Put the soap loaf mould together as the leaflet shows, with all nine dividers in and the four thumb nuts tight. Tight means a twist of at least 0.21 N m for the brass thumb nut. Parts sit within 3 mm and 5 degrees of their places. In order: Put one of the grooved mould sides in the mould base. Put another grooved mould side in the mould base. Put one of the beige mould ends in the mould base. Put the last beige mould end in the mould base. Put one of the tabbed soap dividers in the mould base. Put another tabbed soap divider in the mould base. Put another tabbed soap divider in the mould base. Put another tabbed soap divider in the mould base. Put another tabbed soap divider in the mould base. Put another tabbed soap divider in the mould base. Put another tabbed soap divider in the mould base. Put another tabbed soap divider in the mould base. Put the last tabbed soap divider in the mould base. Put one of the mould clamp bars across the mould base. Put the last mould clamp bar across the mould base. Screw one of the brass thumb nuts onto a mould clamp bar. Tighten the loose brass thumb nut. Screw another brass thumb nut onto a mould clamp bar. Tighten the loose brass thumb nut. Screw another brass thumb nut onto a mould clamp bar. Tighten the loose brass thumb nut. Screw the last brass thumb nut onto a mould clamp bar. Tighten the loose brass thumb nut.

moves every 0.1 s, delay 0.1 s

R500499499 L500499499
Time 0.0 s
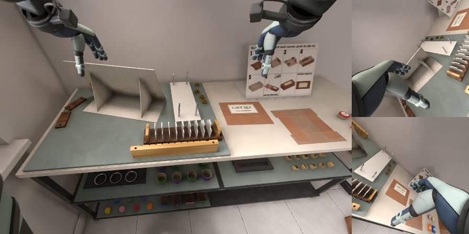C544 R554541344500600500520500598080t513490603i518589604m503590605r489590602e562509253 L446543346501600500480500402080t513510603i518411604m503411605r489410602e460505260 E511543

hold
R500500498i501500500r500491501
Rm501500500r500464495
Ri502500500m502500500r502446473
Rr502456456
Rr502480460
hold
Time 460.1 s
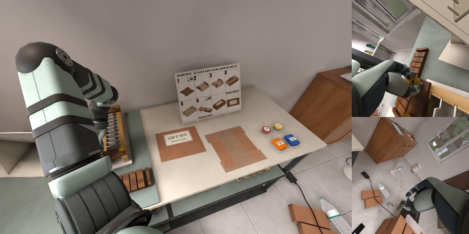C545 R684616276510599503593489536006t513526605i513552606m505537562r492534555e602544226 L419637336499600501520499598021t513478604i520445605m505443605r492464547e433536322 E542545

hold
hold
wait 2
L499500499
L499501498e503500502
L499502498500500499500e505500503
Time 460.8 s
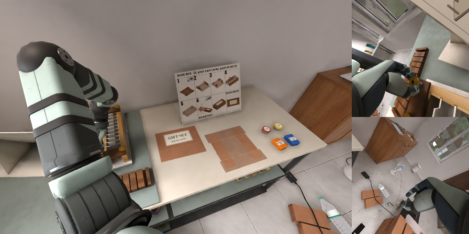C545 R684616276510599503593489536006t513526605i513552606m505537562r492534555e602544226 L419637336499600501520499598022t512478605i520445605m505443605r492464547e433536322 E542545

L499502498e506500503
L499502499e504501503
L500502499e502502502
L500503499e501503502
L500504498
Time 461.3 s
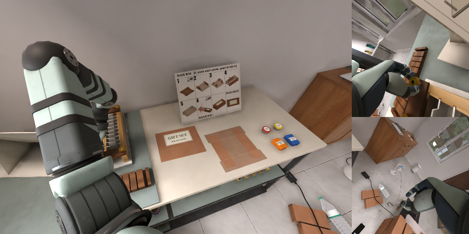C545 R684616276510599503593489536006t513526605i513552606m505537562r492534555e602544226 L419639336500600501520499598022t512478605i520445605m505443605r492464547e435536323 E542545

L500504498
L500504498
L500503498
L500502498
hold
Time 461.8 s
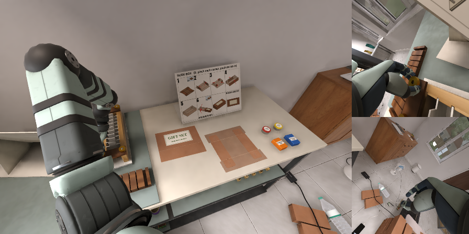C545 R684615276510599503593489536006t513526605i513552606m505537562r492534555e602544226 L419641336500600501520499598021t512479605i520445605m505444605r492464547e434537324 E542545

L500499498
hold
hold
hold
hold
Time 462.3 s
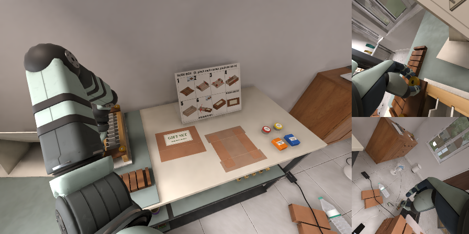C545 R684615276510599503593489536006t513526605i513552606m505537562r492534555e602544226 L419641335500600501520499598023t512480605i520445605m505443605r492464547e434537324 E542545

hold
Lt501493499i500502500m500504499
Lt500499500i500501500m500501500
Lt500501500i500499500m500499500
hold
Lt500500499i500498500m500499500
Lt500500499m500498500
L500499499t500504500i500495500m500495500
Lt500505500i500495500m500495500r500501504
Lt500504500i500495500r500503505
Lt500501500r500502506
